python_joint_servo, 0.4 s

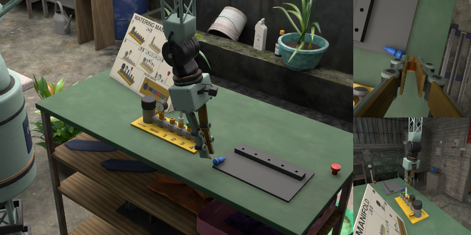R joints 13 49 127 39 -13 -3, 678 -198 82, 20 -19 -96, -76 -65 -2, 16. Torso joints 255. Base. Camera 217 -1399 976, 25 82 -52, 96 -29 1
arm.servo_j([0.225, 0.859, 2.221, 0.686, -0.231, -0.055])
arm.gripper.move(0.016)
torso.move(0.255)
base.move(0.000, 0.000, 0.000)

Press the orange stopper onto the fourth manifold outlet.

arm.servo_j([0.266, 0.833, 2.152, 0.857, 0.043, -0.027])
arm.gripper.move(0.000)
